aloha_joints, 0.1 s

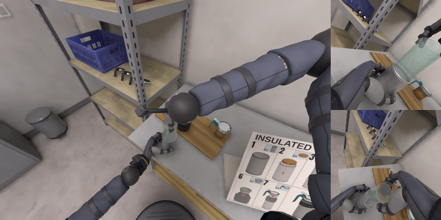R joints 111 25 -110 130 -119 80 -69, 430 -39 208, 0 1 -100, 100 0 0, 55, tips 16 11 124, 24 82 126, 6 82 125, -10 42 56, -22 42 51. L joints -4 25 -43 109 -36 -12 134, 428 -33 50, 25 -95 -19, -97 -26 0, 67, tips 15 -7 124, 21 -88 126, 4 -89 125, -13 -87 122, -27 -86 109. Torso joints 756. Camera 129 -4 616, 67 -3 -74, -5 -100 0
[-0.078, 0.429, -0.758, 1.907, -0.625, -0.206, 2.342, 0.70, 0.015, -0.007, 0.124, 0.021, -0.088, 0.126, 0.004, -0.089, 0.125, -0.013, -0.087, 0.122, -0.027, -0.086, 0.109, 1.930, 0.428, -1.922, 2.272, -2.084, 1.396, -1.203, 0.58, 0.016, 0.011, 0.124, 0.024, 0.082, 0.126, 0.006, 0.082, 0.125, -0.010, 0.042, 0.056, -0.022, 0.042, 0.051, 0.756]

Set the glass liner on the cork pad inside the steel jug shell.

[-0.078, 0.429, -0.758, 1.906, -0.624, -0.206, 2.343, 0.54, 0.015, -0.010, 0.124, 0.021, -0.087, 0.126, 0.004, -0.088, 0.125, -0.012, -0.086, 0.122, -0.028, -0.086, 0.109, 1.872, 0.413, -1.969, 2.266, -2.170, 1.389, -1.164, 0.42, 0.016, 0.026, 0.123, 0.024, 0.074, 0.124, 0.006, 0.073, 0.123, -0.010, 0.042, 0.056, -0.021, 0.042, 0.051, 0.756]
